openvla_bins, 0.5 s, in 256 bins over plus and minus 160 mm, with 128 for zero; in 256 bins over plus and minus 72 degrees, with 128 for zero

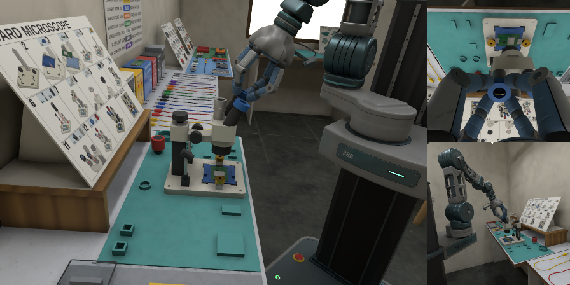R 74 -127 715, -51 77 38, -61 -1 -79, 29, tips 0 -23 157, 24 0 157, 0 25 157, -24 0 158. Base. Camera 1215, 7 -90 -43

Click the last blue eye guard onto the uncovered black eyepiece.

127 130 129 128 128 128 22 128 128 128 128 128 128 128 128 128 128 128 128 128 128 128
